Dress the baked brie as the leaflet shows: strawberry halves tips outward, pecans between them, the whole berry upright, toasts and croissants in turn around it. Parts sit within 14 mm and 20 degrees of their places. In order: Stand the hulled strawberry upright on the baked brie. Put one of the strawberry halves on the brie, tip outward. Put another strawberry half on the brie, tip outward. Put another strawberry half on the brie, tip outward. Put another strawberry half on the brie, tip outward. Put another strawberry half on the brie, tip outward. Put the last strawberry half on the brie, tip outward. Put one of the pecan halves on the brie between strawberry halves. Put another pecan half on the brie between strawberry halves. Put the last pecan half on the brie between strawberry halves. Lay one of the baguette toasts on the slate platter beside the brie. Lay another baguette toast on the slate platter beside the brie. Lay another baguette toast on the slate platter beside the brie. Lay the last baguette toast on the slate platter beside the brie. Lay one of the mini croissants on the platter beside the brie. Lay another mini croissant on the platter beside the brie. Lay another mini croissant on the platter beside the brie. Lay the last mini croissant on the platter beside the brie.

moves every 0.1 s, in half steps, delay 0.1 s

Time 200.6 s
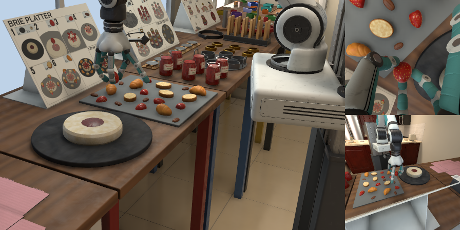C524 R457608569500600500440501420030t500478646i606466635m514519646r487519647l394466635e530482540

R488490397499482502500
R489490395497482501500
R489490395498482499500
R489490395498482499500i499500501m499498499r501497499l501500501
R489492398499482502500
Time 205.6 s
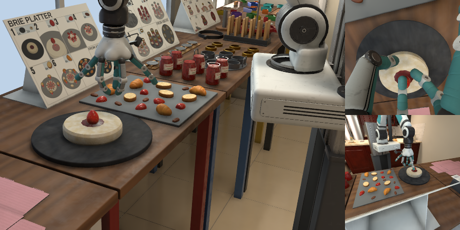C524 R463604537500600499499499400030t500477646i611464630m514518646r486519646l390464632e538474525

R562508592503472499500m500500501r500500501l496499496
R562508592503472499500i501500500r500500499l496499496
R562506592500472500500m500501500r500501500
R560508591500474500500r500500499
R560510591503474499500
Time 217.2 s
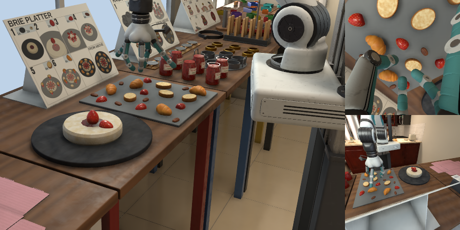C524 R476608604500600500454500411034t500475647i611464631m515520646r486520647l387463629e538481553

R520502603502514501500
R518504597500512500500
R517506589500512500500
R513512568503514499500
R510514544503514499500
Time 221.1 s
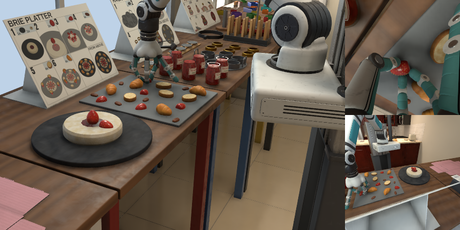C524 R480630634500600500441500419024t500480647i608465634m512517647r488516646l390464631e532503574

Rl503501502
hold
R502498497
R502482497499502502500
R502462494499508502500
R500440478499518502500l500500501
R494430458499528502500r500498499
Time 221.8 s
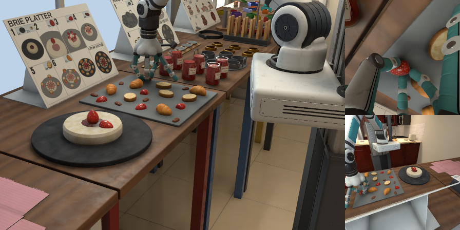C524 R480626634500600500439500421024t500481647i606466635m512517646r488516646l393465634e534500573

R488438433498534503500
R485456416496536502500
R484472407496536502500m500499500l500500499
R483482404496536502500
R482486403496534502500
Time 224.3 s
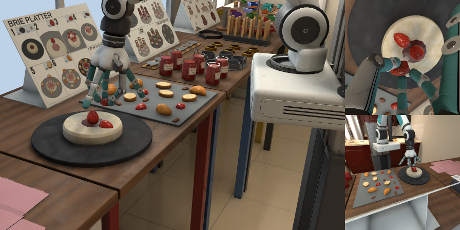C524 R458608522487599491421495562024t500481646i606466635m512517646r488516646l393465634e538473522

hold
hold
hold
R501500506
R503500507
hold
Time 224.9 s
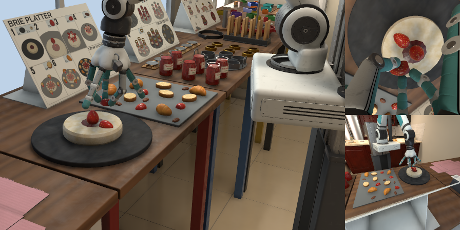C524 R458608522487599491421495562024t500481646i606466635m512517646r488516646l393465634e538473522

hold
hold
R502518501
R503538499
R503544499
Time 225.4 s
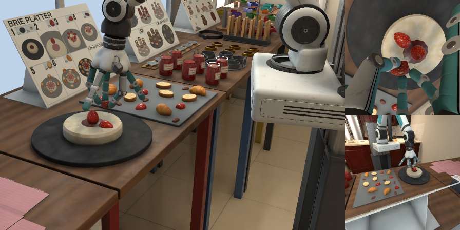C524 R458611523487599491421495562024t500481646i606466635m512517646r488516646l393465634e537474522

R502534501
R503522502m499498499r501499500l499500499
R503514502i502499498m499499500
Rt500501500i501500499m500499500r501500500l500500499
Rt500499500i501500500m500501500r500500499l500500501
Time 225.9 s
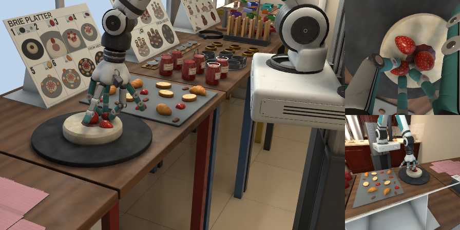C524 R458618523487599491421496562024t500481646i606466635m512517646r488517647l392465634e531478523

Rm501501500
Rt500499500r499501500
Rt500498500i501500500m501502500r498501500
Rt500497500i503499497r498502500l498499498
Ri504498496m501501500r499501500l496498497
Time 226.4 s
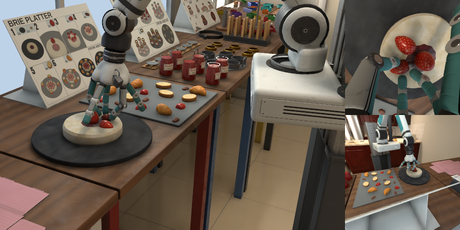C524 R458618523487599491421495562027t500479647i607466635m513518646r487517646l393465634e531478523

Ri504498496l495498496
Ri507497494
Ri506498495
Rl499500499
Rr500501500
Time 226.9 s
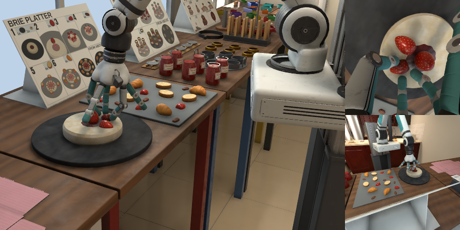C524 R458618523487599491421495562030t500477647i612464630m513519646r486518646l388464630e531478523

R502496501i501500499
R502480501
R504462505500502500500
R514450526501506498500i502499498
R524448551502512494500t500498500m501501500r499501500
R533462574503514492500
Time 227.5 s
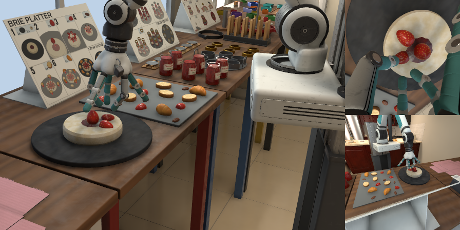C524 R460610526488599492423496564031t500477647i611464631m513519646r486519646l389464631e536475523

R538482586503514492500i501500499
R542496591503514492500m501501500
R542500591504512493500
R544502590504512493500
R543504589504514493500i502499498
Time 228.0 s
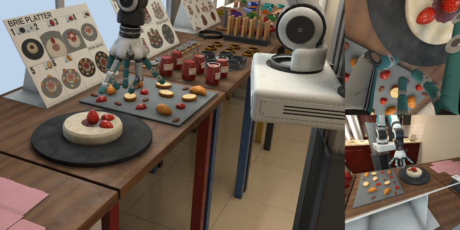C524 R470607549494600495432499573034t500475647i611464631m515520646r485520646l389464631e542472530

R540508585504514493500
R534512577504514493500
R527516558504514493500i501500499
R518516538505512496500
R510508518504508498500
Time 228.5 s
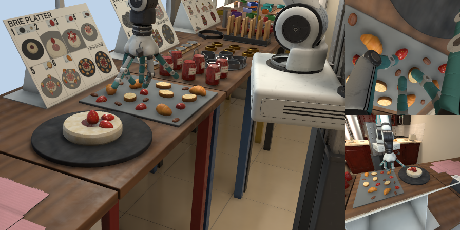C524 R479610569499600499442501581034t500475647i612463630m515520646r485520646l389464631e542473538

R506502506
Ri502499498
hold
hold
Ri501500499
hold
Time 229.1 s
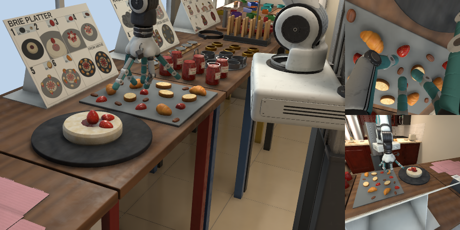C524 R479611570500600500444500583034t500475647i613463629m515520646r485520646l389464631e542474539

R501498498
hold
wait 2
R503522499
R502544501
R502560501
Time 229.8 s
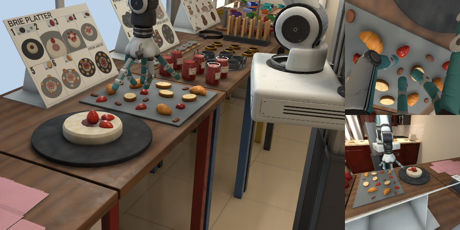C524 R479613570500600500444500583034t500475647i613463629m515520646r485520646l389464631e541475539

R503560502
R504554500
R503540499
R503526499
R502516501
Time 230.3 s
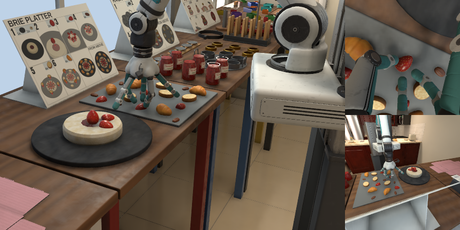C524 R479628570500600500444500583034t500475647i613463629m515520646r485520646l389464631e532482544

hold
hold
Rt500503500m498498500r502498500
Rt500504500m497497500r502497500
Rt500504500
R503502499t500504500m498496500r502497500
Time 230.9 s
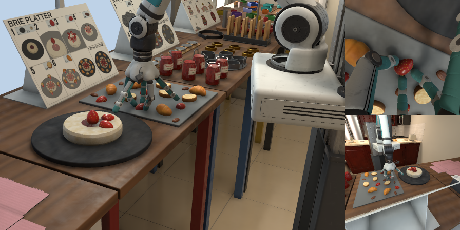C524 R479630570500600500444500583030t500477646i613463629m514519646r486519646l389464631e531483544

Rt500504500m498496500r502497500
Rt500502500m498496500r502497500
Ri499500500m500499500r501500500
R503502499t500501499i497501502m500499499r501500499l500500499
Ri496501503l501500501
Ri498501502
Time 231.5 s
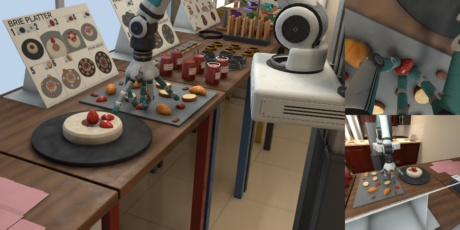C524 R479629570500600500444500583024t500480647i612464630m512516647r488516647l389464631e531483544

Rr500499500
Ri498500502
hold
R503490499500498500500i497501502l501500500
R503470499500494500500
R495446485500486500500m499499500
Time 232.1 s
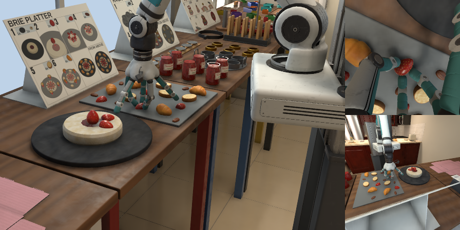C524 R479628570500600500443500582025t500480646i607465634m512516646r488517647l391464633e531482544

R484428461500476500500l502501502
R472432437500468500500
R463450417500466500500r501499499
R458466406500466500500
R456476403498466499500
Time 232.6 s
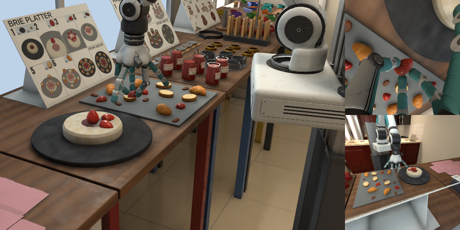C524 R472613555500600501424500565024t500480646i606466634m512516647r488516646l393465634e538475534

R454482401498464499500
R457484401499464502500
R457484401499466502500
R457484401497466501500
R456488403498466499500
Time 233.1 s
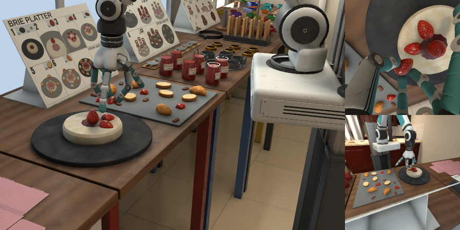C524 R460609528500600501407500537024t500480646i606466634m512516647r488516646l393465635e534476523

R457490408500466500500m499498499
R464496422499466502500
R475504443497466501500
R488508466497474501500
R496504488
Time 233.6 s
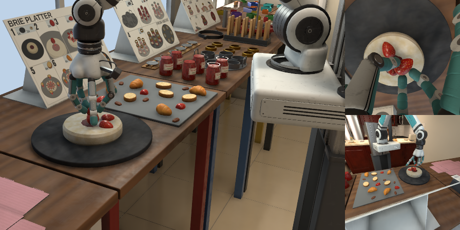C524 R450608507500600500400500506024t500480646i606466634m512516647r488516646l393465635e528480514

hold
hold
hold
R502498501500498500500
R502502501
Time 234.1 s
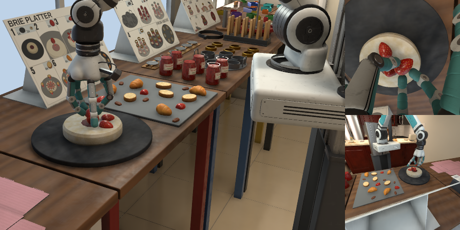C524 R450609506500600500400500504024t500480646i606466634m512516647r488516646l393465635e528480514

R503518502
R502536504
R501542503
R502536501
R502522501
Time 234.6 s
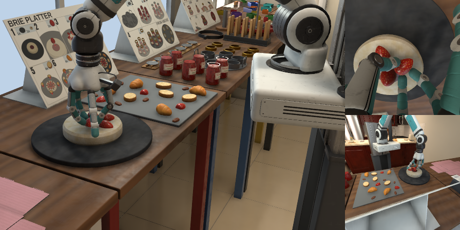C524 R450616506500600500400500503024t500480646i606466634m512516647r488516646l393465635e524483513

R503512502m499499499
R503504502t500501500
Rt500499500m500501500
Rm501501500r499501500
Rt500499500m501501500
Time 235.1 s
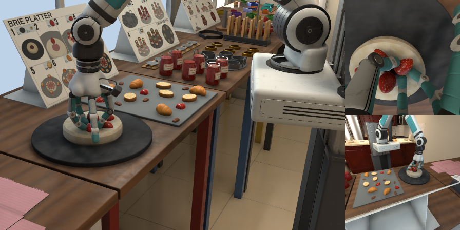C524 R450619506500600500400500503025t500479647i606466634m512517647r488516646l393465635e522485513

Rt500498500m501501500r499502500
Ri502499499m502502500r499502500l498499498
Ri504499497l496499497
Rt500499500i504498497m501501500r499501501l495498496
Ri504499497l496499496
hold
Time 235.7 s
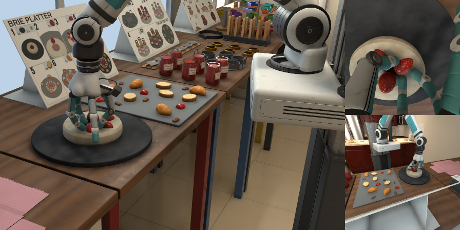C524 R450619506500600500400500503030t500477647i610464632m514519646r487518646l390464632e522485513

Rl498499498
hold
hold
R502498504
Ri500500499l499500499
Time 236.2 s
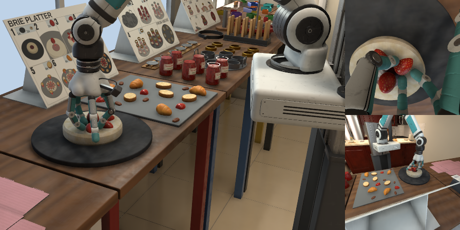C524 R450619506500600500400500503030t500477647i613464630m514519646r486519647l388463630e522485513

hold
hold
R502476501
R505452503i500500501
R516428515l498499498
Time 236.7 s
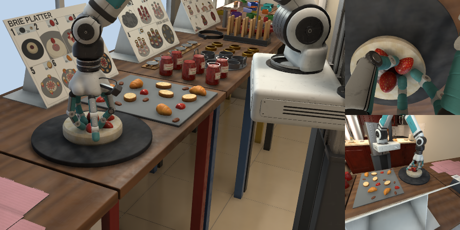C524 R450618507500600500400500503031t500477647i612464629m514519646r486519647l389464631e523484513

R532418532t500498500i500500501m501501500r499502500
R550430556500502500500
R567456574500504500500l499500499
R574482581501508498500
R575498584501514498500i501499499
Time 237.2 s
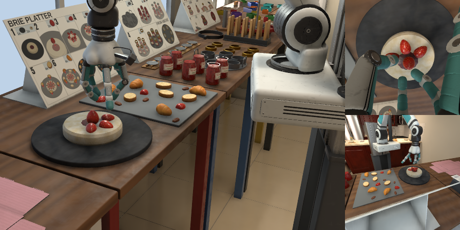C524 R460601517499600500400499504034t500475647i612464630m515520646r485520647l387463629e539473518

R576504585500518500500
R578504586500520500500
R576504585501520498500i501500499l498499498
R577506583501518498500
R577506583501518498500
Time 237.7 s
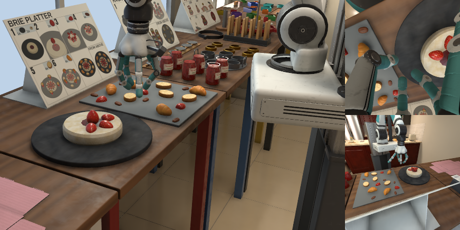C524 R480601540500600499402500520034t500475647i612463629m515520647r485520647l389464631e551467525

R579506584501518498500l499500499
R576506585503518499500i502499498
R575510584503520499500
R572516580501520498500
R565524573501518498500i501500499
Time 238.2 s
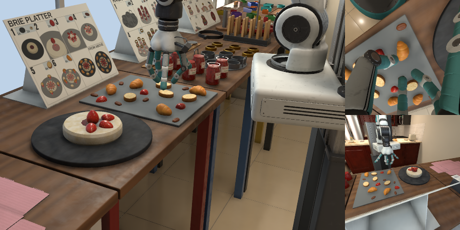C524 R500604562500600500407500537034t500475647i612463630m515520647r485520647l388464630e560465530

R548532552501518498500
R528534530503518499500
R513522513
hold
R500500500500500500500
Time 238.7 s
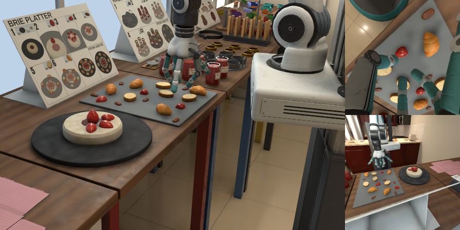C524 R511611574500600500414500550034t500475647i613463629m515520647r485520647l389464631e559467536

hold
hold
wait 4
R500500500
hold
hold
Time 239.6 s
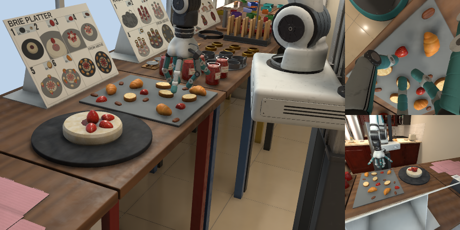C524 R510611574500600500414500550034t500475647i613463629m515520647r485520647l389464631e558467537

hold
R503520499
R503544499500498500500
R501558498l498499498
R500560500500498500500
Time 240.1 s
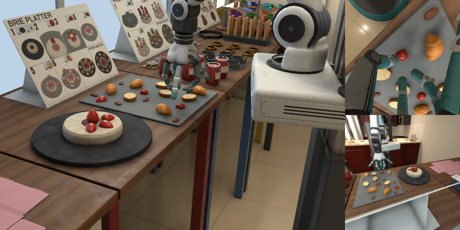C524 R511617574500600500413500550034t500475647i613463629m515520647r485520647l389464631e555469539

R503554499
R503542499l499500499
R503528499
R502516501
hold
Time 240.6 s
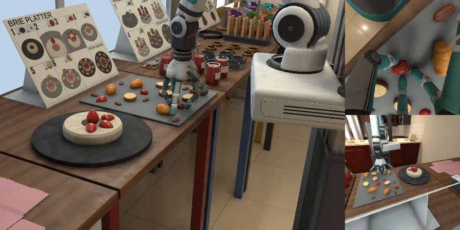C524 R511629574501600500413501549034t500475647i613463629m515520646r485520647l388464630e545475547

hold
Rt500501500m499500500r501499500
Rt500505500m497497500r502497500
hold
Rt500505500m497497500r503496500
Rt500505500m497497500r503496500
Rt500501500m500501500
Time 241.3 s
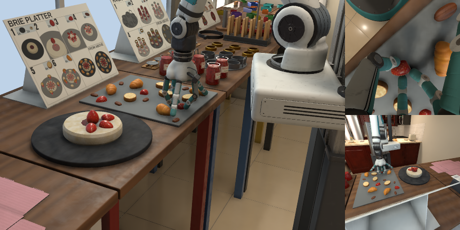C524 R510630574500600500413500549026t500480646i613463629m512517646r488517646l389464631e545475547

R501502498t500502499i499500501m499499499r501499499l499500499
Ri497501503l501500500
hold
Rt500501499
Rm500499500l498499499
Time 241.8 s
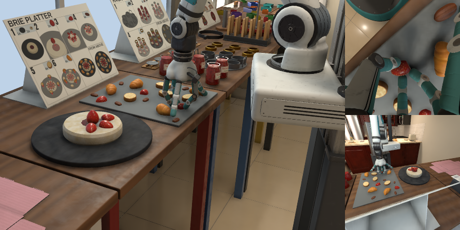C524 R510630574500600500413500549024t500481646i611464631m512517646r488516646l392465634e545475547

hold
hold
R503480499500498500500i499500501l500501500
R498458496500494500500l502501502
R481438485500488500500
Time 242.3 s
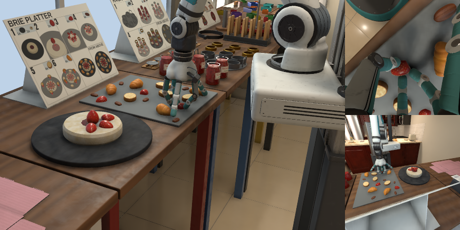C524 R510628574500600500413500549024t500480646i610464632m512517646r488516646l391464633e546474546

R463432469500482500500r500499500
R441442455500478500500l501500500
R427458444500478500500l500500499
R418474438499478502500m499499499l500500499
R417482437497478501500
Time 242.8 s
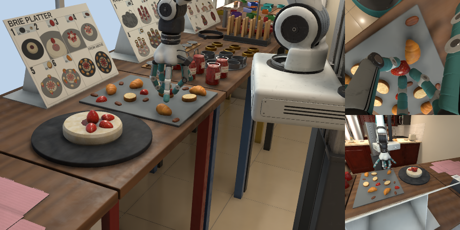C524 R498614565500600501406500534025t500480646i609464633m512517647r488517647l394466635e551469535

R417486437497478501500t500501500
R417486437499478502500l500500501
R417486437499478502500
R417486437499476502500
R418488438499476502500
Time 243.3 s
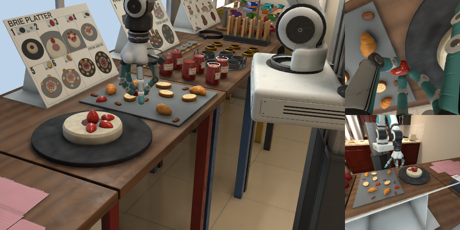C524 R475610547500600500401500514024t500480646i609464633m512516646r488517647l393465634e542472529

R420488439500478500500
R422490440500478500500l499500499
R430494446499478502500i504499497m500500501l494498494
R458496469t500504500m498498501r503497500
R489498491499496502500
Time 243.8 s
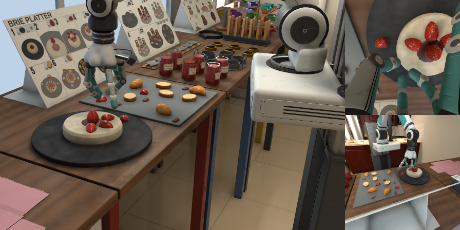C524 R454607531500600501400501492023t500481646i610464632m512516646r488516646l392465634e531478523

Rt500504500m497496500r503497500
Rt500504500m497495500r503496500
Rt500504500m497495500r503496500
R502498501t500504500m497495500r503496500
Rt500504501m496495500r503496500
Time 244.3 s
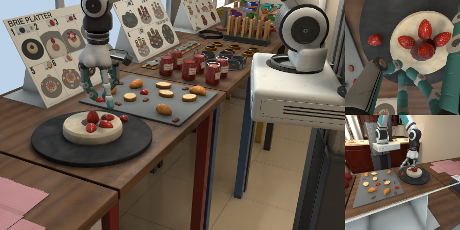C524 R452607529500600501400500491011t500487646i611464631m508511647r492511647l387464629e530479523

Rt500504501m496495500r503495500
Rt500505500m495494501r504495500
R507496504500502500500t500497499m498499500r500501499
R517488514500512500500t500492500m503506498r498505499
R534486524500522500500t500489500m505510499r494510500
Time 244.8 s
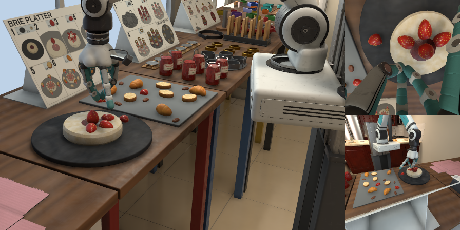C524 R452607529500600501400500491001t500492647i611464631m506506650r493507648l387464629e530478523

R558498539500526500500t500489500m506511498r494510499
R568512546500526500500t500489500m507511500r494510500
R558518542500524500500m505507499
R538516529500522500500t500496500
R520510513
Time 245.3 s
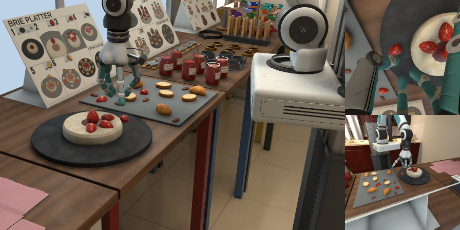C524 R465608539500600500401500513031t500476647i611464631m513519647r486519647l387464629e537474526

R507502504500504500500
hold
hold
R504520500
R506544502
